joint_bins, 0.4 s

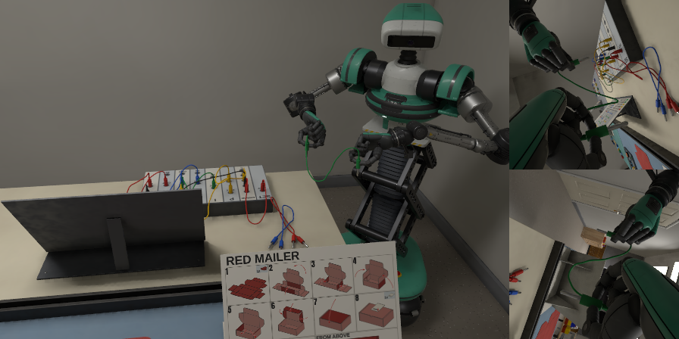R joints 44 44 -33 113 63 -45 -74, 591 -98 258, 89 9 -44, -9 100 2, 2, tips 17 34 106, 19 57 107, 7 45 63, -10 44 56, -22 42 50. L joints 59 53 -51 112 64 -35 -65, 595 98 257, 90 -7 -44, 8 100 0, 2, tips 18 -34 106, 19 -56 108, 7 -45 63, -10 -42 56, -22 -42 51. Torso joints 265. Base. Camera 1780 647 924, -68 -56 -48, -64 77 0

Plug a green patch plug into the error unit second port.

129 127 127 127 127 128 128 0 128 128 128 128 128 128 128 128 128 128 128 128 128 128 128 128 128 128 127 130 129 127 1 128 128 128 128 128 128 128 128 128 128 128 128 128 128 128 128 92 59 144
